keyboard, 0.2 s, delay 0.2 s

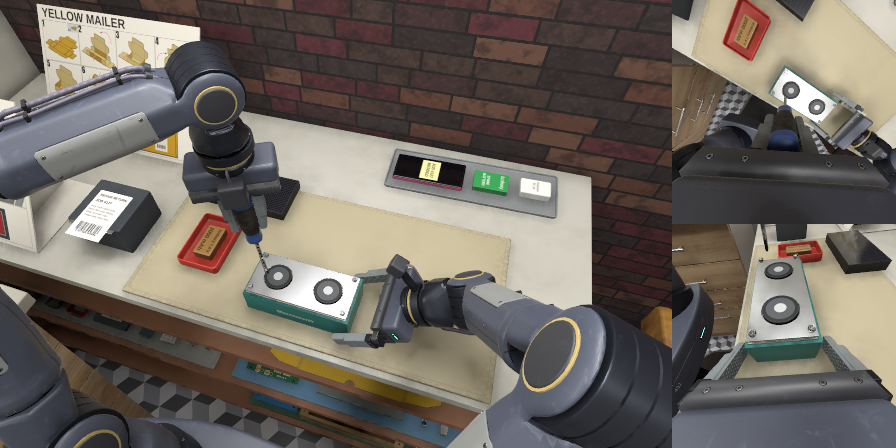R -1 707 368, -77 57 27, 33 0 94, 110. L -145 497 399, 0 100 0, 99 0 15, 29. Base. Camera 1542, -3 79 61, 100 4 0

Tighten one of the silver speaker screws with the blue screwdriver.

R> a1 f1 x40 L> a1 s1 x29
